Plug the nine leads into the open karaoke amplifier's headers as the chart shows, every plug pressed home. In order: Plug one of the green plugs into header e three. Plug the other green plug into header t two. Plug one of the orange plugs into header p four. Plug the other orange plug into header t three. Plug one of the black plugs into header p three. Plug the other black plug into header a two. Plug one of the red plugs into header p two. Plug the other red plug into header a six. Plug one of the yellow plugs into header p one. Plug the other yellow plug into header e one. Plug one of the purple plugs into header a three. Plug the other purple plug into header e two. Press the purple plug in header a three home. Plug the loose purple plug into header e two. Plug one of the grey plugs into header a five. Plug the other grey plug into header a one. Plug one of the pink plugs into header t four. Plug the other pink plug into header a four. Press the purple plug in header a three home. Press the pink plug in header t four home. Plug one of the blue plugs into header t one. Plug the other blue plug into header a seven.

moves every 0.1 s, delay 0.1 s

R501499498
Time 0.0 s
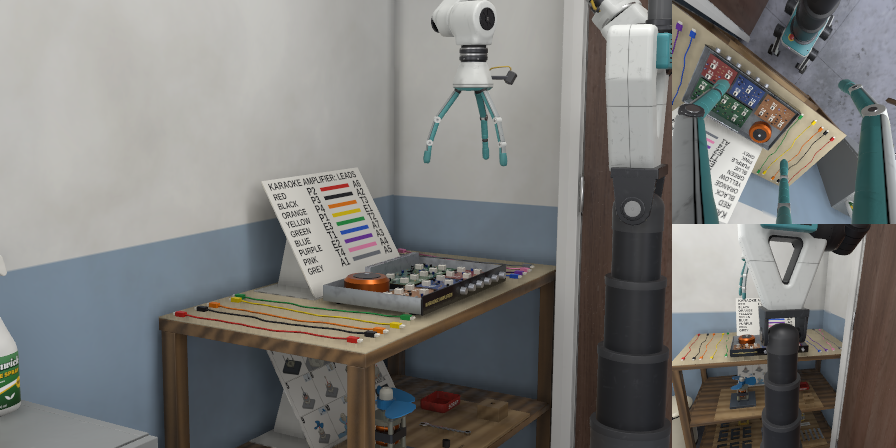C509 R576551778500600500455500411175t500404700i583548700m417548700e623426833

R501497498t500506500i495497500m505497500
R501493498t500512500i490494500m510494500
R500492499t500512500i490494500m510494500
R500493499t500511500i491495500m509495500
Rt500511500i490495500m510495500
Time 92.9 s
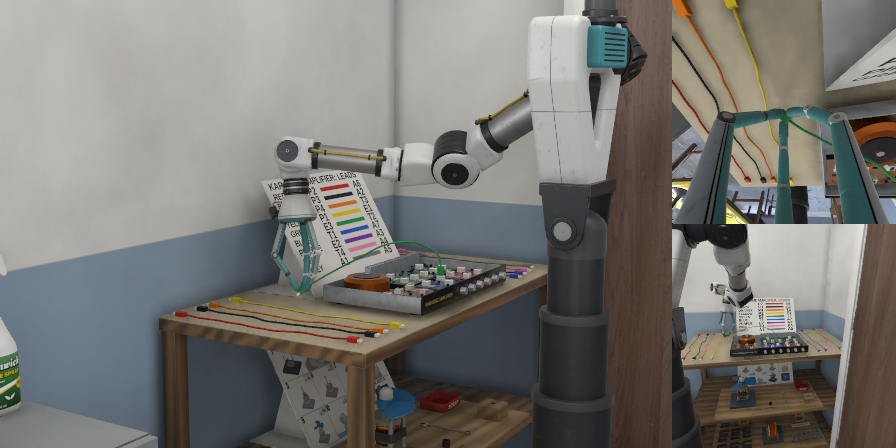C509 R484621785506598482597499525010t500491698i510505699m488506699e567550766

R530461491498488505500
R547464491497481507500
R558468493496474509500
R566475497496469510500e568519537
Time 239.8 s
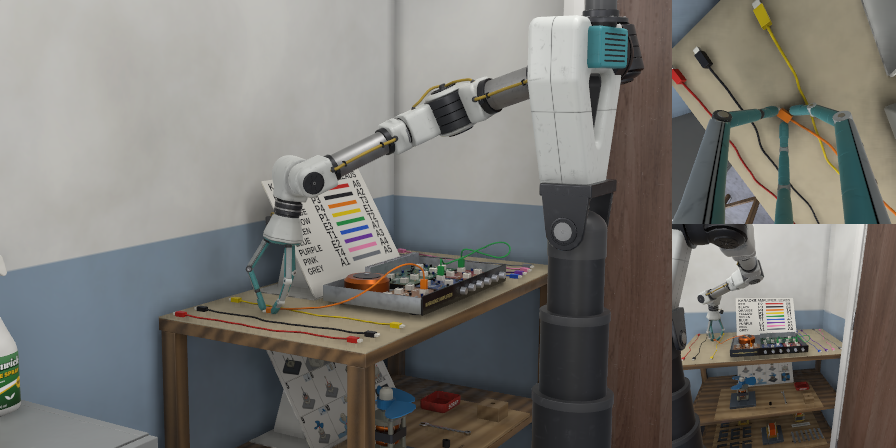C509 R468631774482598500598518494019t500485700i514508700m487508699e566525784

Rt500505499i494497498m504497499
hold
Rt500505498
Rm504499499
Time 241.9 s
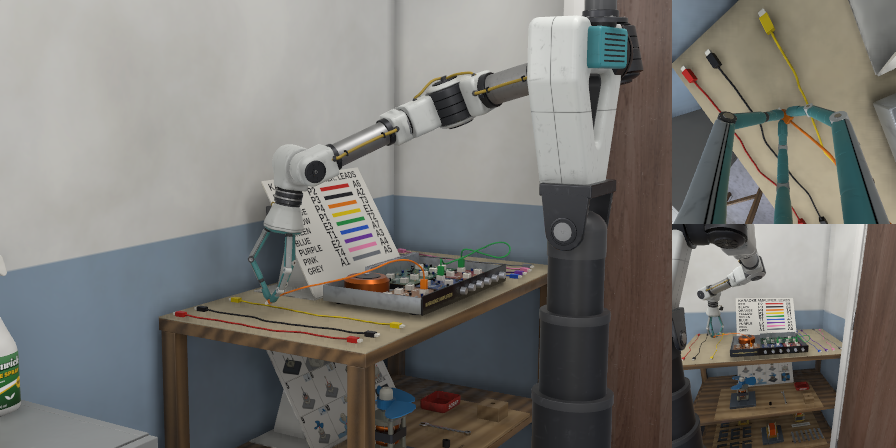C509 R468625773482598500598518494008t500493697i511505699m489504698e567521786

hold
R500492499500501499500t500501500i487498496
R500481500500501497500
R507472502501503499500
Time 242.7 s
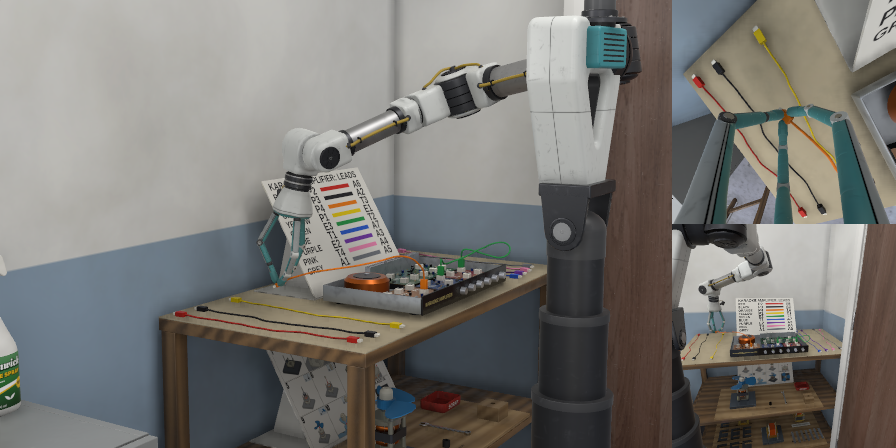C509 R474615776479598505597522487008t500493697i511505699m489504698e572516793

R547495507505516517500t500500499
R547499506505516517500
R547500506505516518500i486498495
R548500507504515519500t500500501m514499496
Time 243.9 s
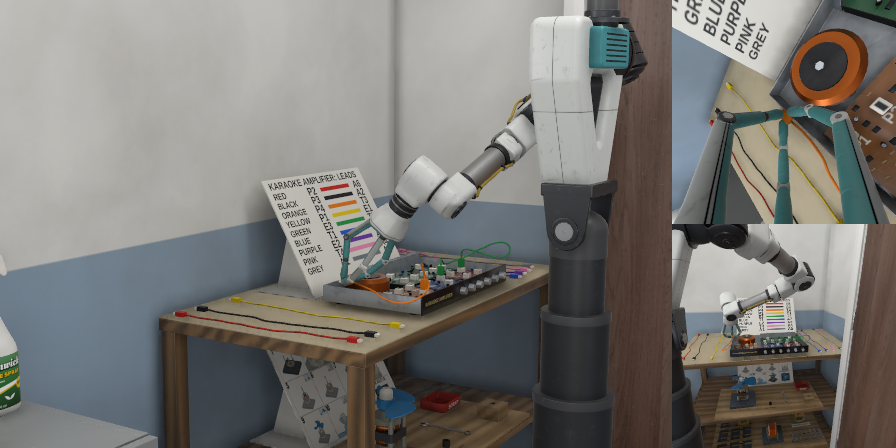C509 R509618784446579530567562459009t500492697i511506699m489505699e619530809

hold
hold
R500499499
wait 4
R500499499
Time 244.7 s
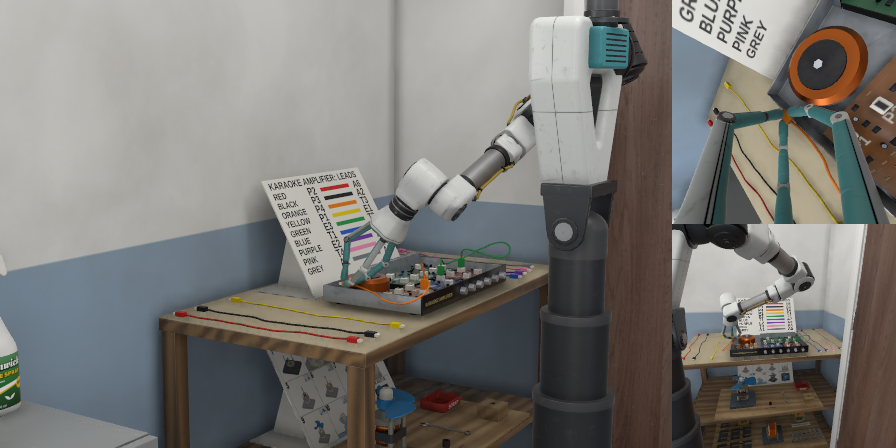C509 R509619784446579530567562459009t500492697i511506699m489505698e619530809

R499499499
hold
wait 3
R501501499501503500500t500498501i489499497m511499497
R502502498502505500500t500497501i491500497m509500497
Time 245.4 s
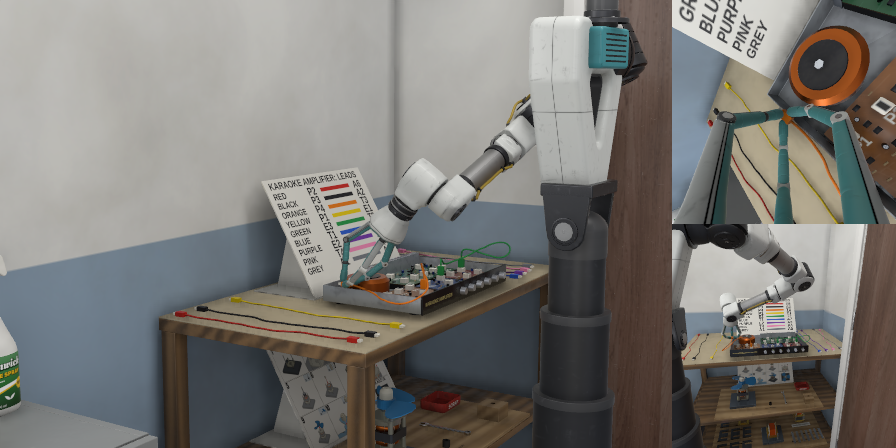C509 R509619784446579530567562459009t500492697i511506699m489505698e619531809

R502504497504505502500i492500498m508500498
R502504497505504505500t500501499i495498498m505498498
R503504497505502507500t500501500m504499499
R503504497505501508500i496498499
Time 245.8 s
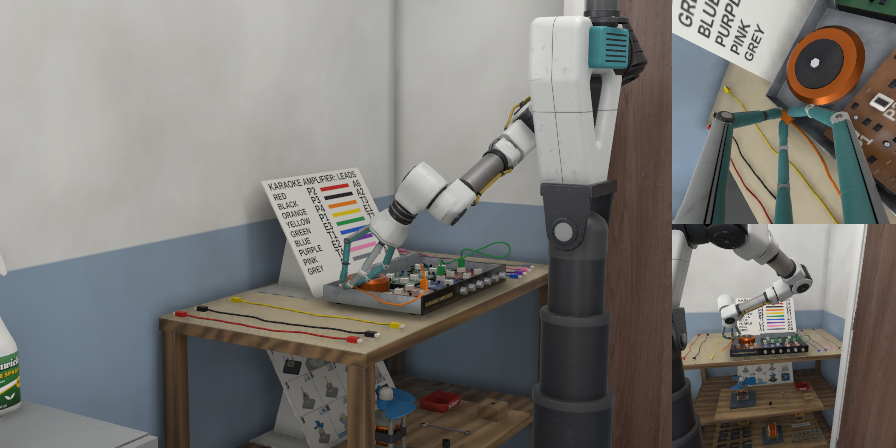C509 R509620784446577535564564458011t500490698i511506699m489505699e617533808

R503504497506500509500i496500499
R503504497506500508500
R503504498504500506500i496501499m504501499
Ri497502500
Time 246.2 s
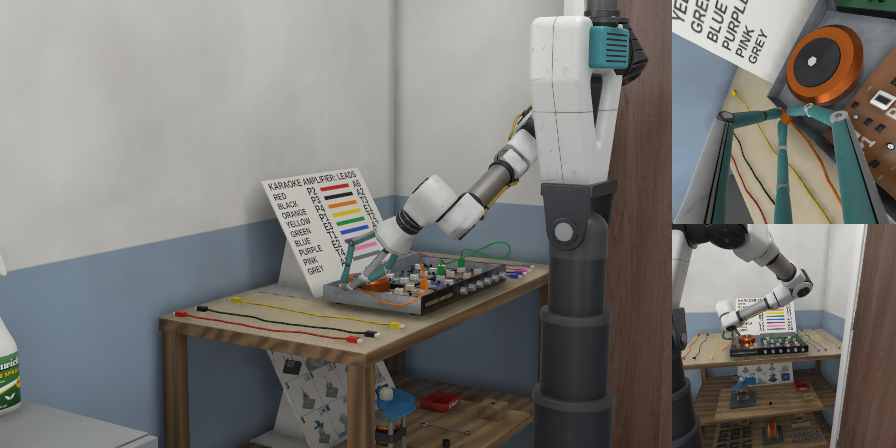C509 R510620784440569540557572462011t500490699i512504698m488504698e619538806

hold
Rm503502500
hold
hold
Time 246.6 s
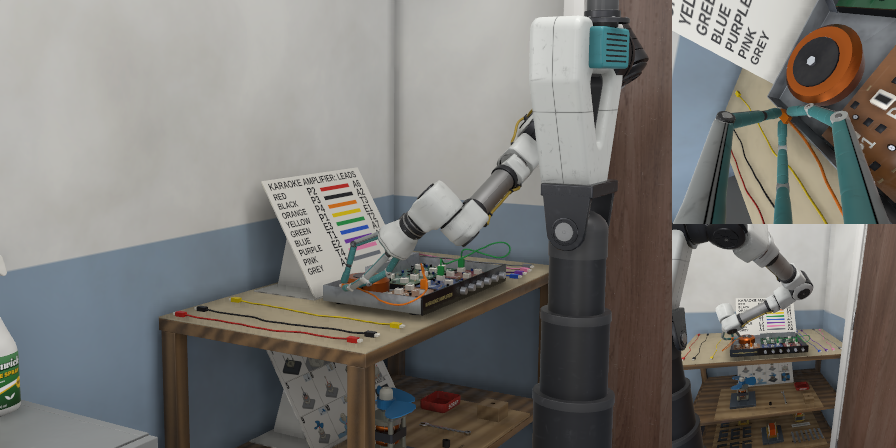C509 R510621784438566541555575463012t500489699i512505699m488504699e620539806

R501502498502500503500
R502504498504500505500
R503505497505500507500
R503506497506499508500
R503506497506499508500
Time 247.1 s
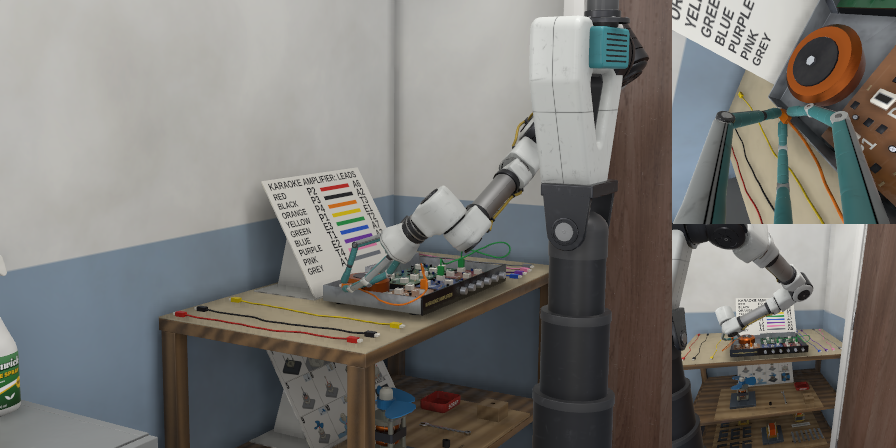C509 R510621784435562544552578466012t500489699i512505699m488505699e621541805

R503506497505500508500
R503505497504500506500i498500500m502500500
R502504498
hold
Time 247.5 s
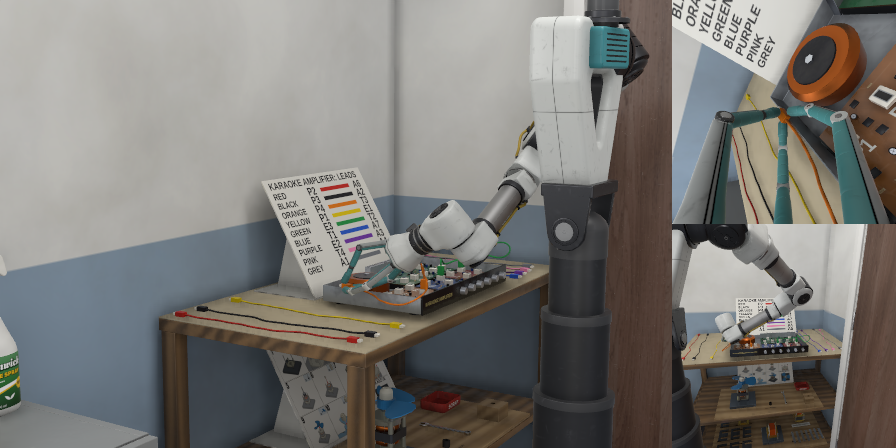C509 R510622784430553547544585470014t500487699i512505699m488505699e622545803

Ri498500499
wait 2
Rt500509496i494497498m506496497
Rt500514495i489493496m512493495
R501498499t500516494i486492495m514492494
R501494498
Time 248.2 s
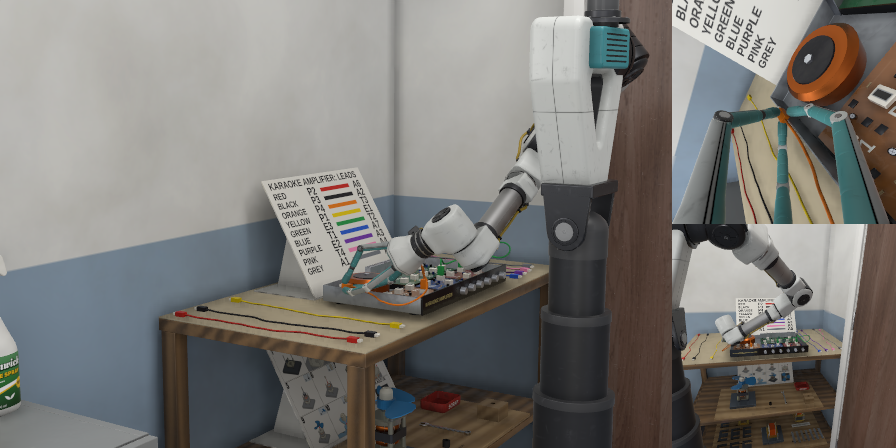C509 R510622784429552548543586472012t500487699i511505699m488503699e622546803

R501490498
R501486498t500512496i487492495
R501483499t500507497i485492494m515493494
R501482499e503489506
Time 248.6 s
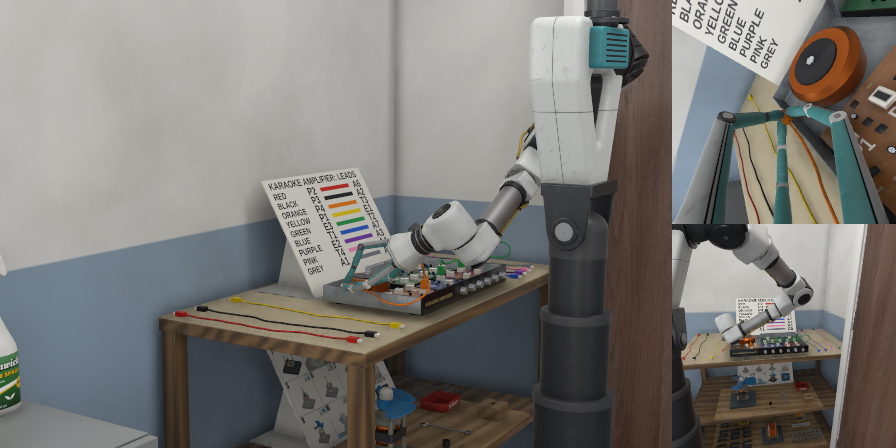C509 R511620783429552547544585471007t500494696i511504699m489502698e623545803

R501486499
R500491499500500500500t500506498i485493494m516494494
hold
hold
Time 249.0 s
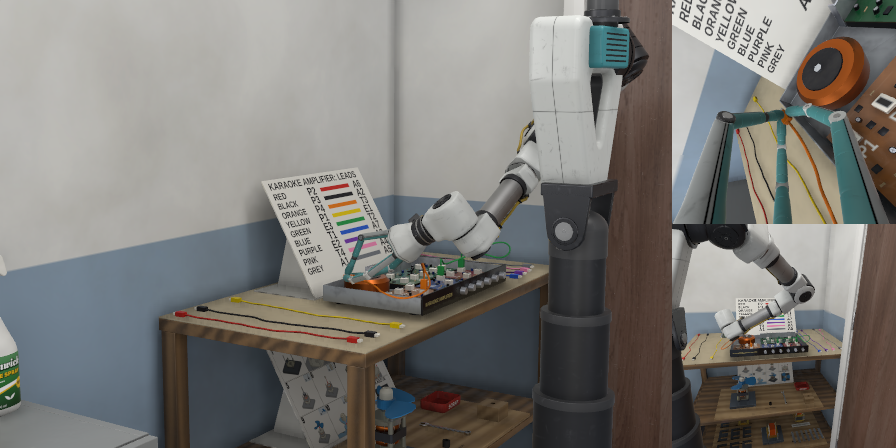C509 R511615784429552547544585471007t500494696i511503699m489502698e623542804

Rm516496494
Ri484494493
hold
Rm517495494
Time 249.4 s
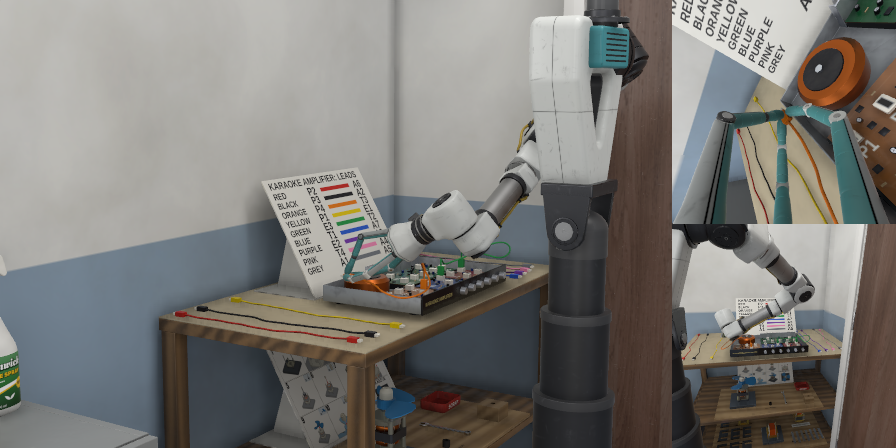C509 R511615784429552547544585471007t500494696i511503699m489502698e623542805

Rm517496494
Ri484495494
Rt500505499i483495494
hold
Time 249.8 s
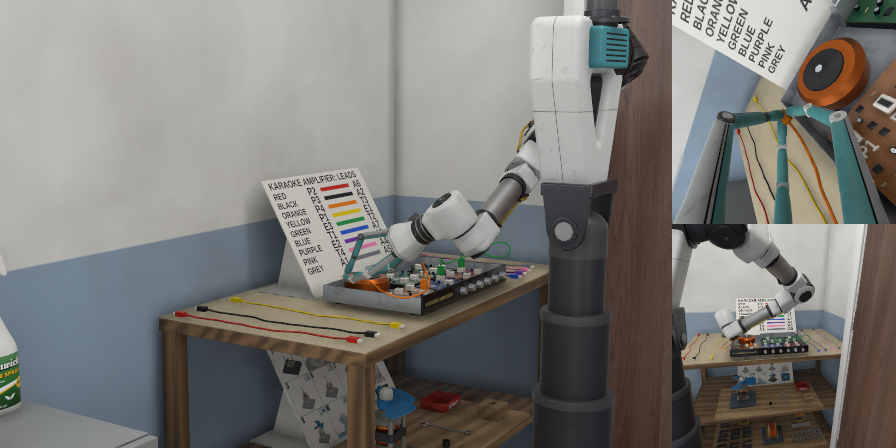C509 R511615784429552547544585471006t500494696i511503698m489503698e623542805

R500501498t500502500i487497496m513498496
R501505498501500501500t500500501i490498496m511500496
R501509498t500499500i491499497m509501497
R501513498t500498501i493500498m508502498
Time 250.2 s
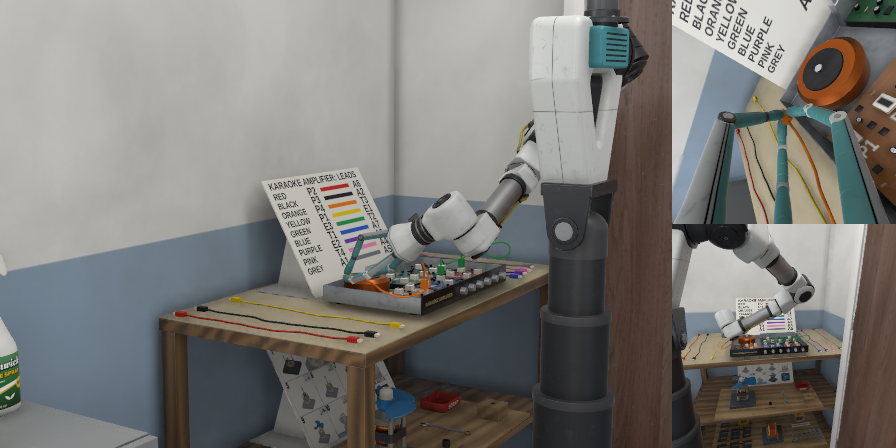C509 R511616784429552547544585471007t500493697i511504699m489503699e623542804

R500513498t500497501i493500498m507501498
R500511499t500498501i495499499m505499499
R501507498i495499499m504499499
R502505498i496499499
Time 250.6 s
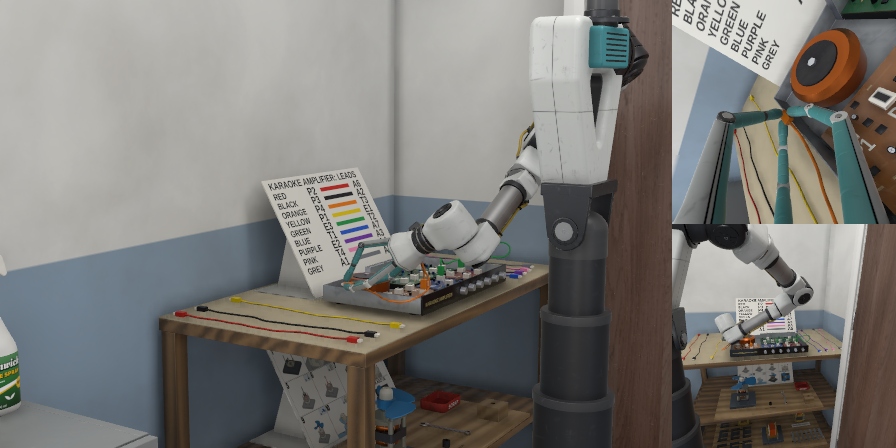C509 R511620783429551548543586472010t500491698i512505699m489505699e623545803

R502504498m504501499
hold
R501502498500500500500i497501499m503502499
Ri497502499
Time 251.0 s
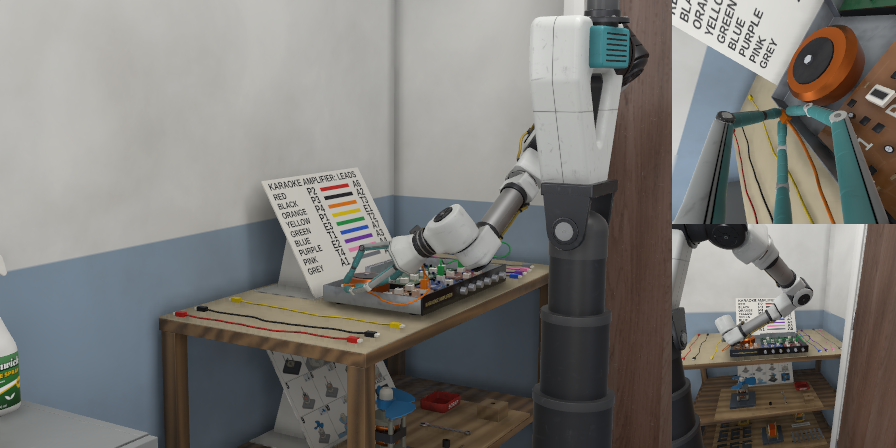C509 R511621783428551548543586472011t500489699i512504699m488503699e623545803

Rt500501499
R500499499m503501500
hold
hold
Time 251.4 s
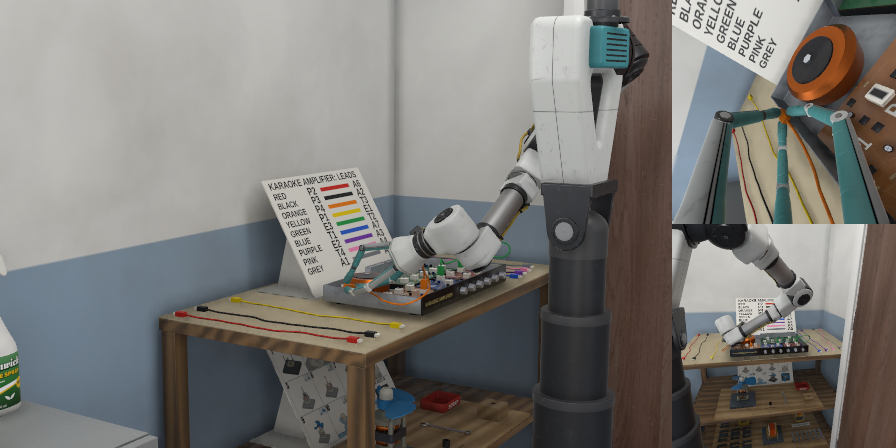C509 R511621783428551548543586472012t500488698i512504699m488504699e623546803

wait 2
R502503498i498500500m502500499
R504506497t500501500i499500500m501500500
R505507497t500499500i500501500m500501500
R505506497i501501500m499501501
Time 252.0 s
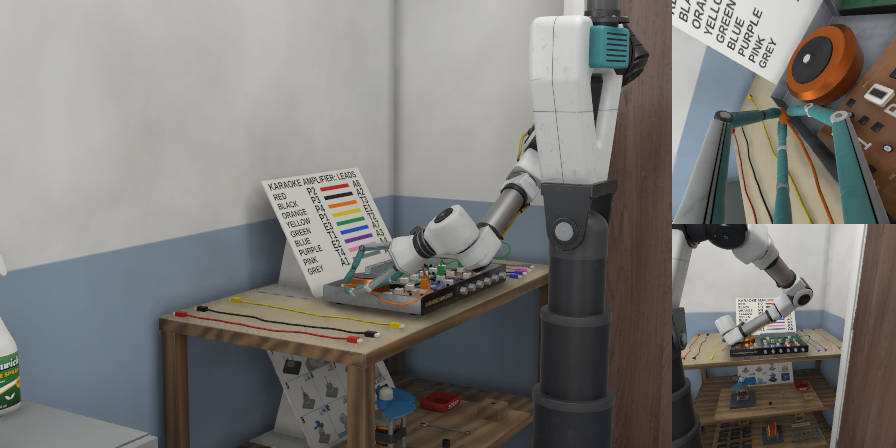C509 R511622783428551548543586472013t500487699i512505699m488504699e623546802

Rt500502499i502501500m498501500
Rt500503499m498501500
hold
Rt500506499
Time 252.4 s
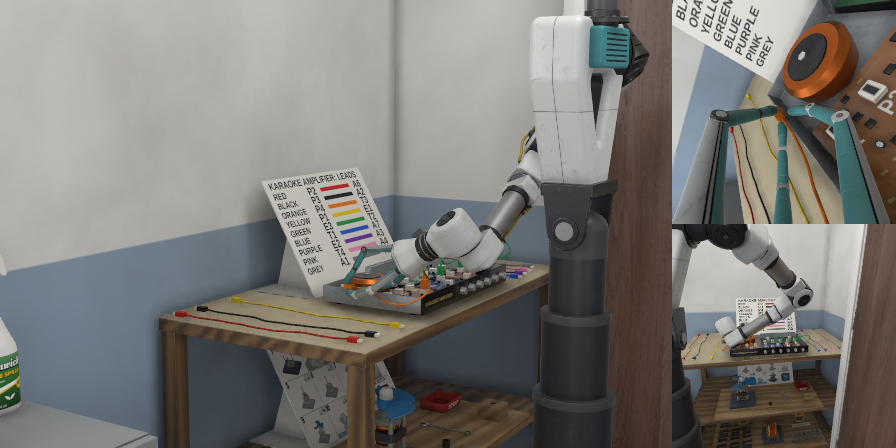C509 R512623783428551548542586472020t500481700i514506699m486505699e623546802

Rt500507498
Rt500508498
Rt500509497
Rt500509497
Rt500510497
Rt500510497
Rt500500501i496500500m505500500
Rt500503500i495499499m506500499
Rt500506498i492497497m509497497
hold
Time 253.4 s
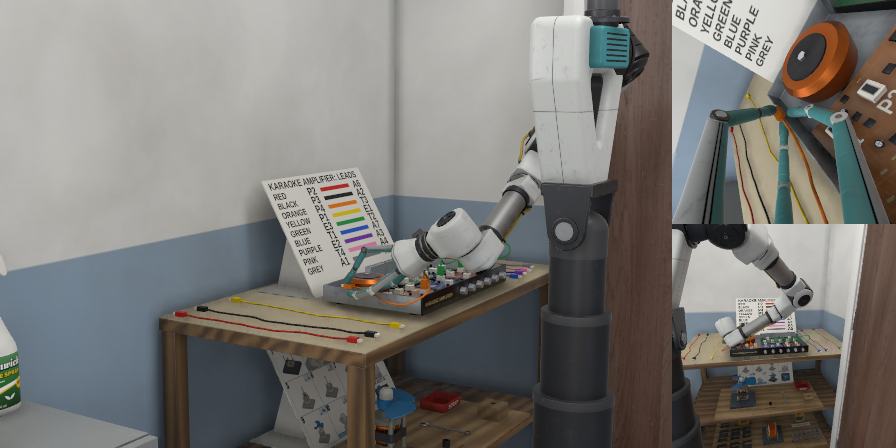C509 R512623783428551548542586472015t500481700i510506698m490506699e623546802

Ri497498499
Rt500508498i497497499
Rm504497499
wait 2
R501499499t500510497i496496498m505497497
R501496499m505496497
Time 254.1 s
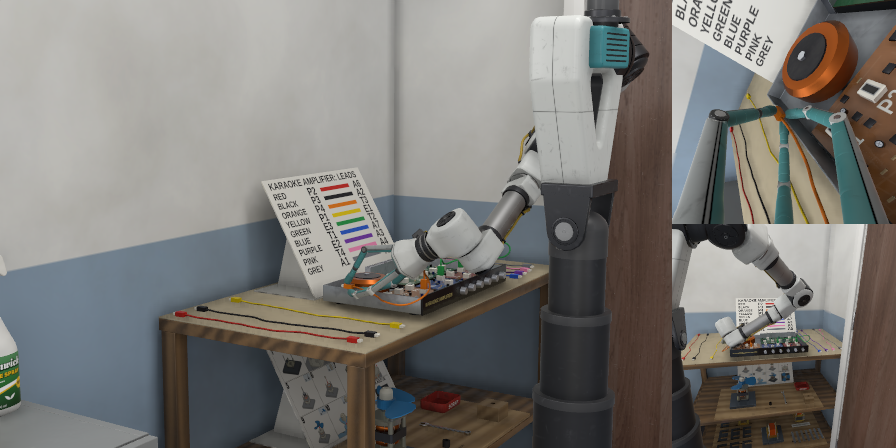C509 R512623783428551548542586472011t500481699i507504697m493504698e623546802

R501494499
R501491499
R501488499
R500485499i495494498m506495498
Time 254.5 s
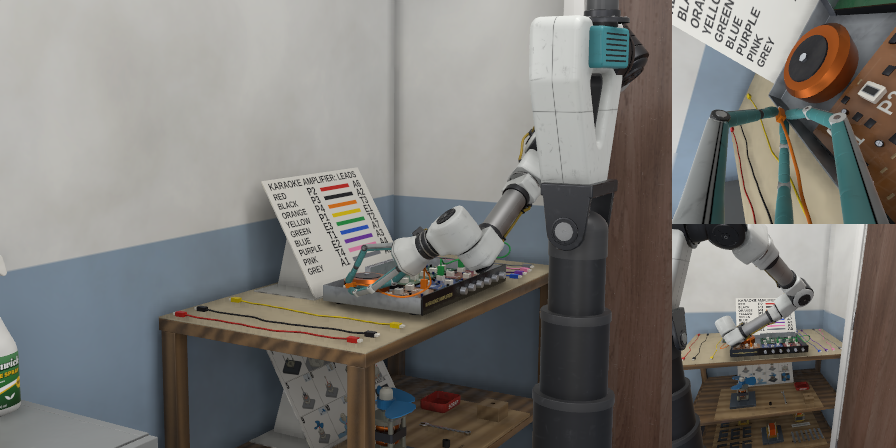C509 R513622782428551547543586472008t500485698i506505697m493504697e624546802

R500482499t500508498i494496498m506496498
R500480498
R500484498
hold
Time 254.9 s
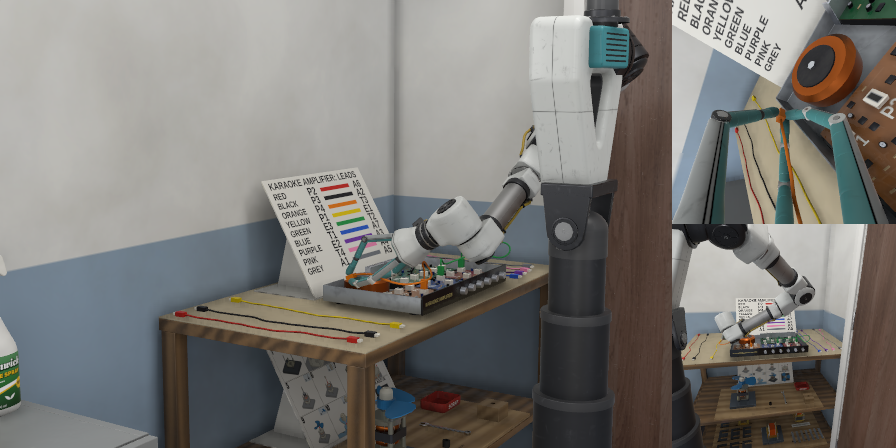C509 R513616783429551548543586472006t500485698i505505697m495505697e625544804

hold
hold
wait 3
R501488499499500500500t500510498i492493497m508494497
R502477501497500499500t500510497i491493496m509493496
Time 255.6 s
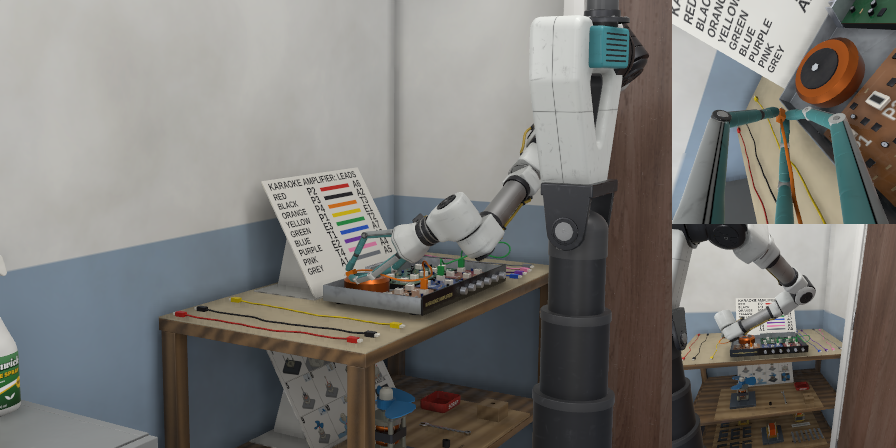C509 R513615783429551548543586472006t500485698i505505697m495505697e625543804

R507467507490503497500t500511497
R513466514483506494500i490493496m510493496e525464518
R520469520476509493500e534457519
R526474523472511492500
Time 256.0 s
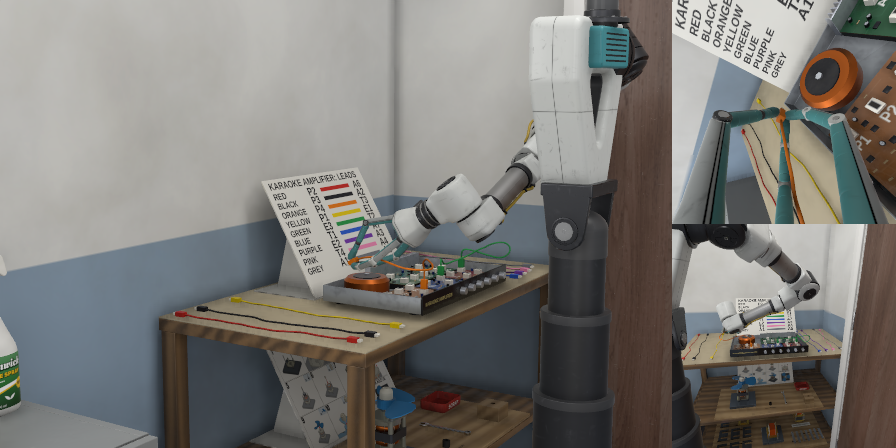C509 R514608785431557545544582463006t500486698i505505697m495505697e629537807

R533479525470514492500
R538482526471517493500
R542486527472519493500
R545488528473520493500
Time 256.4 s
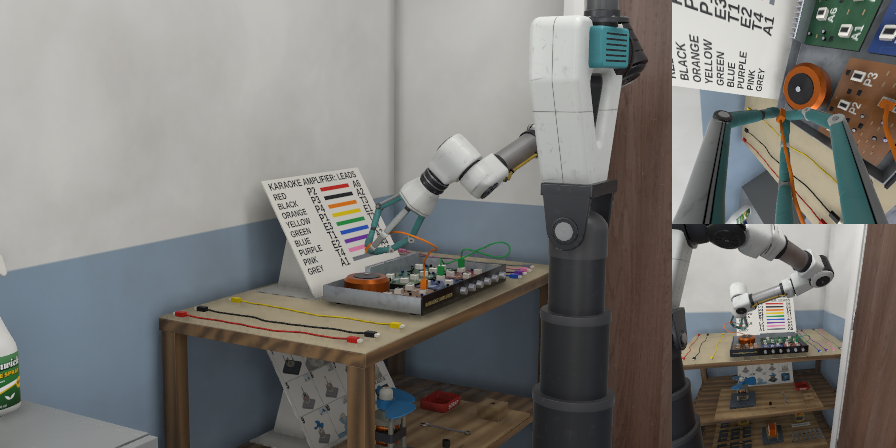C509 R525602792442575532542562434005t500486699i504505697m495505697e642524812

R546489528474521494500
R548491528475522493500
R548493529476524493500
R547495531477525493500
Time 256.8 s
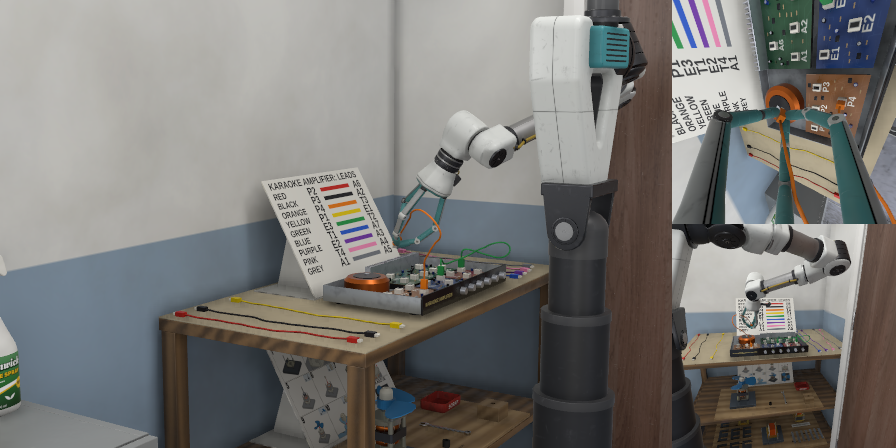C509 R541599801453586520527536411005t500486699i504505697m495505697e658513811

R546498532479526493500
R545500533480527493500
R543502534482528494500
R542505535483529494500
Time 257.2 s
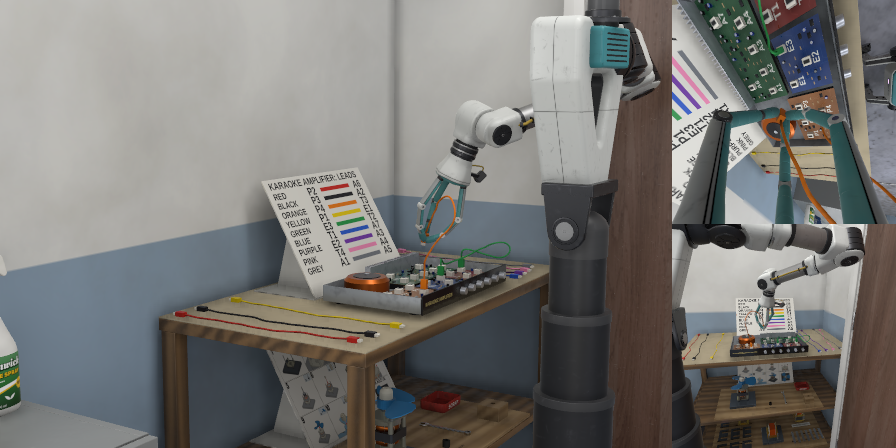C509 R557599811464593510501511401005t500486699i504505697m495505697e670506808

R540508537484530495500
R540511538485530495500
R539514538487530495500
R537519536489528495500
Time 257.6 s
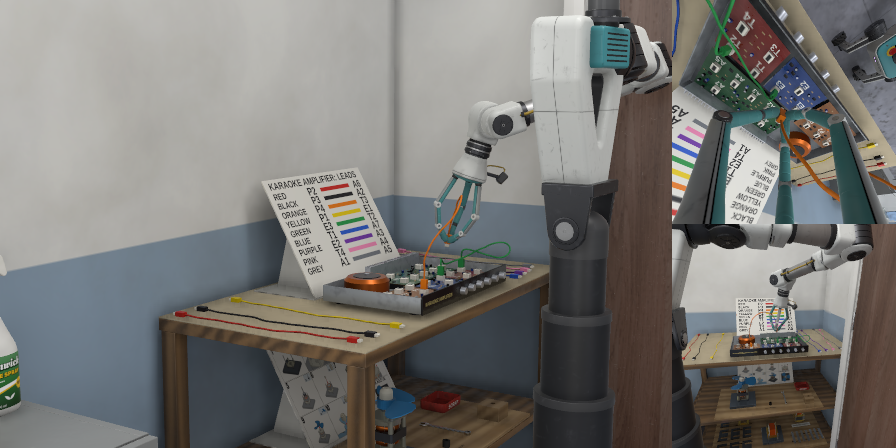C509 R570602822471596502469493405005t500486699i504505697m495505697e677502805

R528527526492520496500
R517535515
R507534505
R502528500
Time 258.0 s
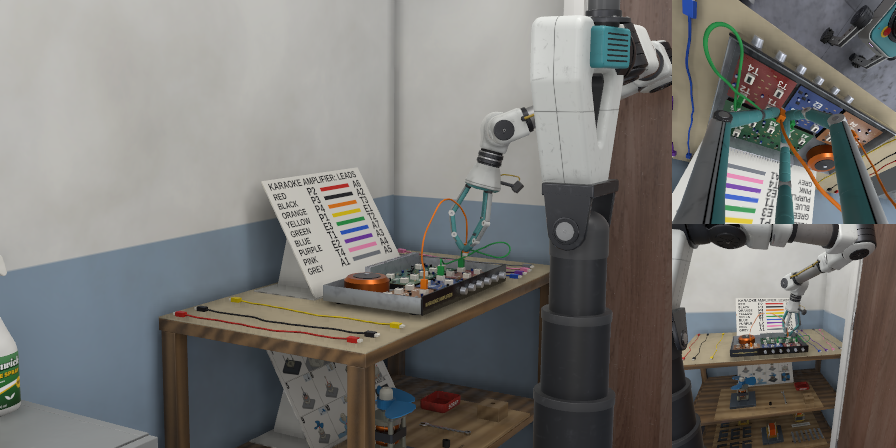C509 R581610832475597498446485417005t500486699i504505697m495505697e678502804

R500516498
hold
hold
hold
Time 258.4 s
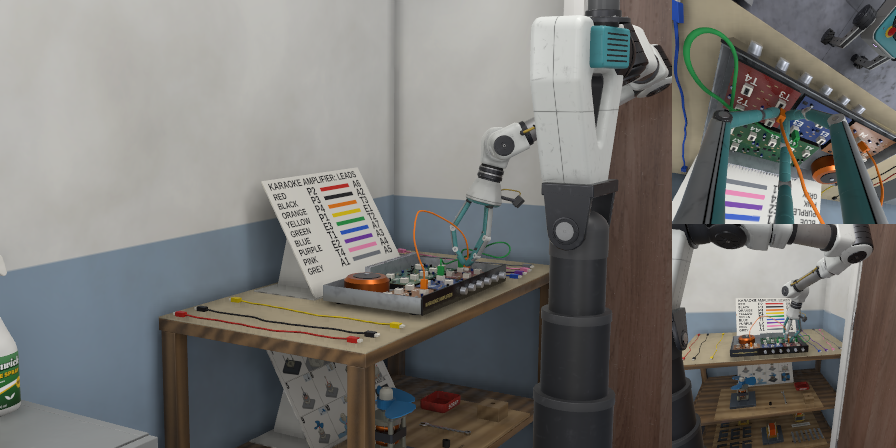C509 R581618832476597498445485418005t500486699i504505697m495505697e676504805

hold
hold
hold
hold
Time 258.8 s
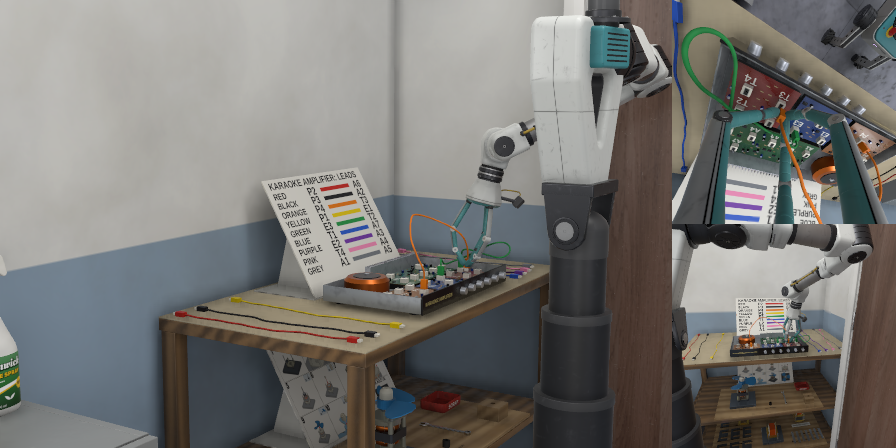C509 R581618832476597499445485418005t500486699i504505697m495505697e676504805

hold
R501500498503499498500
R501501498505498496500t500518494i483488492m517488492
R500501498505497496500t500522491i478485488m522485488
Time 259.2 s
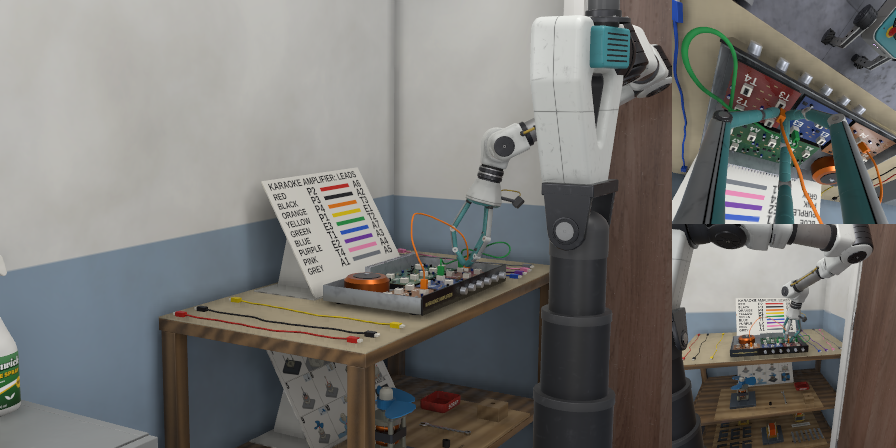C509 R581618832476597499445486418005t500486699i504505697m495505697e676504805

Ri478485488m523485488
Ri478485488
R501499499
hold
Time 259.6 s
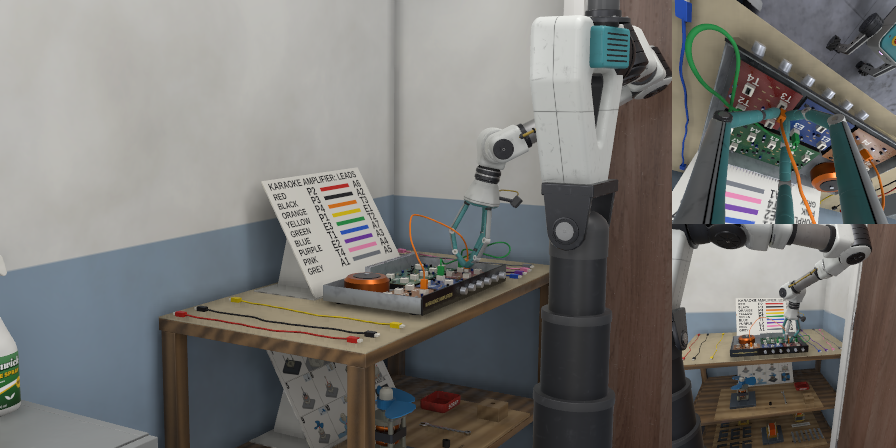C509 R581619832479598502447491416004t500487698i504505697m496505697e675505806

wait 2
R500499498501502499500
R500500498502504498500
R500501498502504498500
R500502498
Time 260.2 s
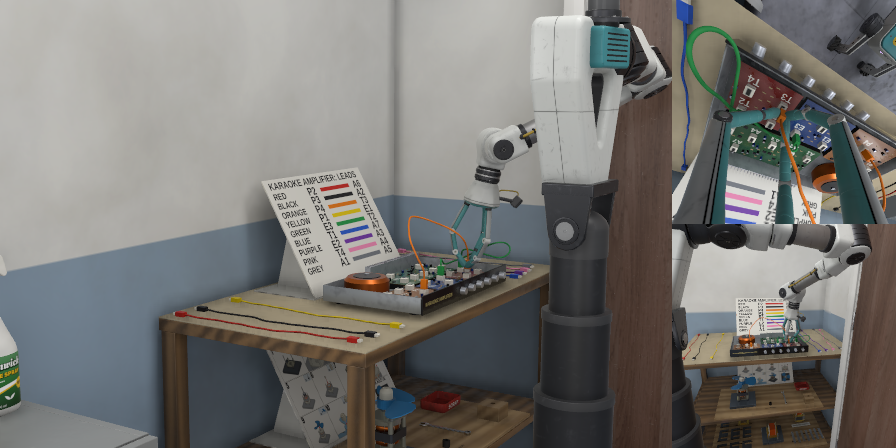C509 R582619832480598503446492416004t500487698i504505697m496505697e675505806

R500503498
R500503499t500521492
R500503499
hold
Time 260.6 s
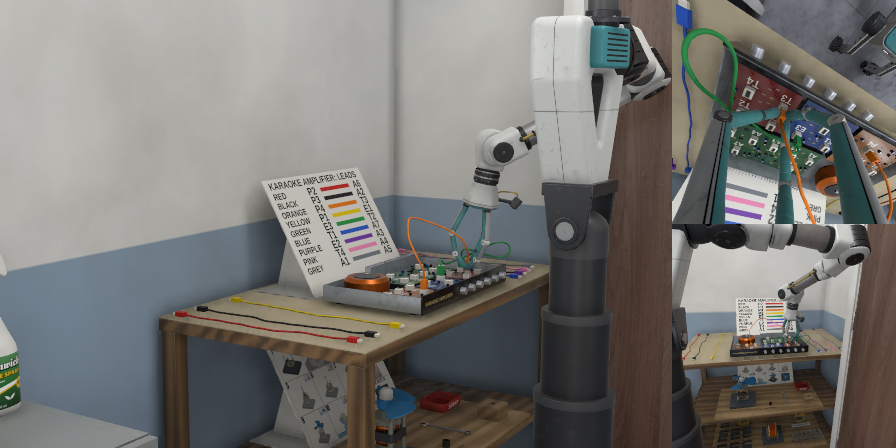C509 R582620832481598505444494418004t500488698i504505697m496505697e674506806

hold
hold
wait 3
R501502499t500526490i472481484m528481484
R501503499t500527489i471480483m529480483
